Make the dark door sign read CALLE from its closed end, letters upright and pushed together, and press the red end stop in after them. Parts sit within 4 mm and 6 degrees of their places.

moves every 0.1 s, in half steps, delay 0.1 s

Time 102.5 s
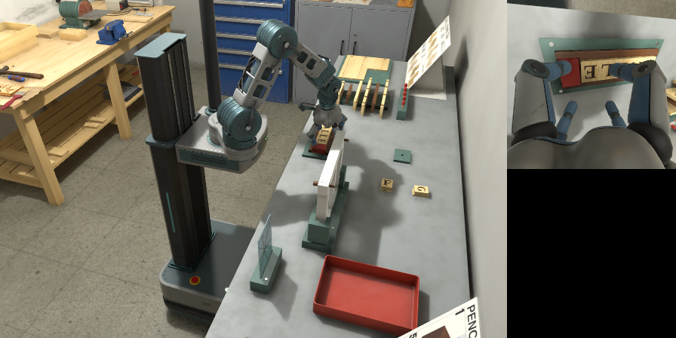C537 R569725600510596527588479543091t500443657i553500657m500553657r446500657e516613555

R514510497t500502500
R506510499
R502512499502502499500
R502518499t500500501
R502520499
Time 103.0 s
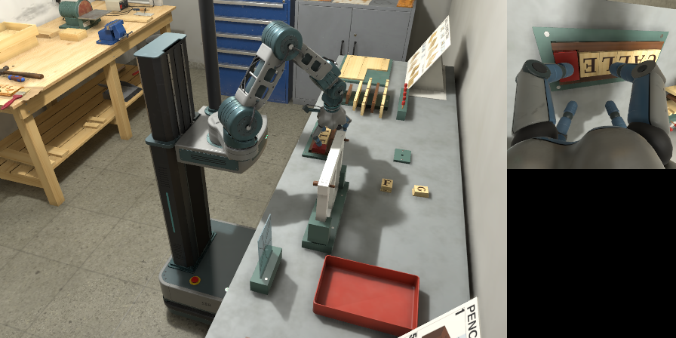C537 R571727599509596527588479542087t500447657i554500658m500553657r446500657e520615556

R503522501
R503524501
R503524501t500498502
Rt500497502
Rt500496502
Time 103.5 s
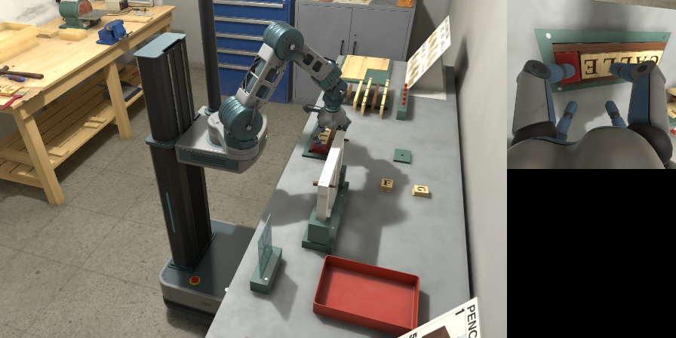C537 R571728599507596526589482542085t500449656i554500658m500553657r446500657e521615556

hold
Rt500495503
R503518501t500489503i505500500m500506500r495500500
R503496501t500474501i516500499m500518500r483500500
R503472501501500493500t500466499i520500500m500520500r480500500
R498444501490500499500t500467497
R499424503481500503500t500493499i508500500m500508500
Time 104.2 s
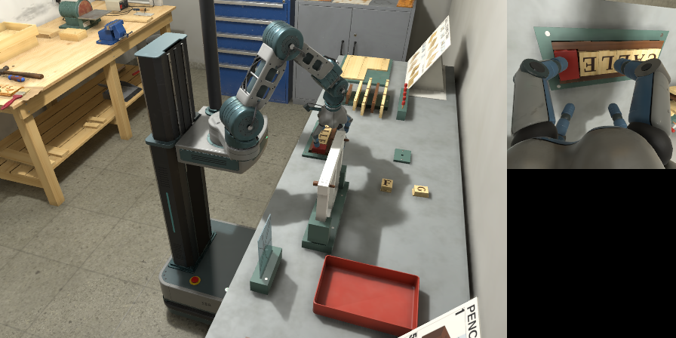C537 R571723599508597525589481542129t500421658i569500658m500569658r430500658e518613556

R500430504481500506500t500507501
R501444502482500505500t500511501
R500466500489500504500t500507500
R501488502
hold
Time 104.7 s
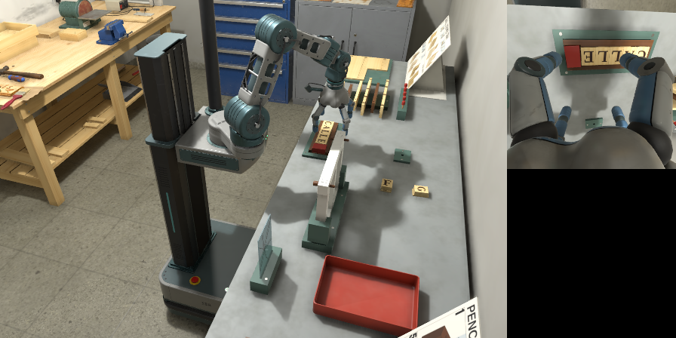C537 R571709599504599511589491544131t500425657i574500658m500575658r426500657e516610557

hold
hold
hold
hold
hold
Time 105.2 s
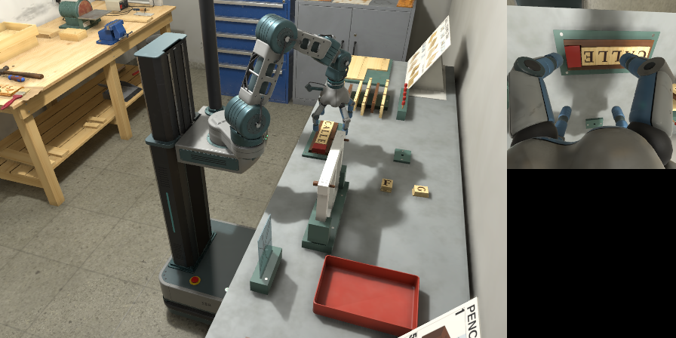C537 R571709599504599511589491544130t500426657i574500658m500575658r426500657e516610557

hold
hold
hold
hold
hold
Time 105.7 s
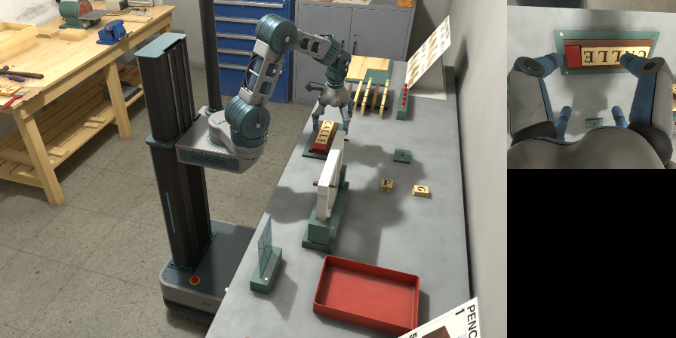C537 R571709599504599511589491544130t500426657i574500658m500575658r426500657e516610557

done
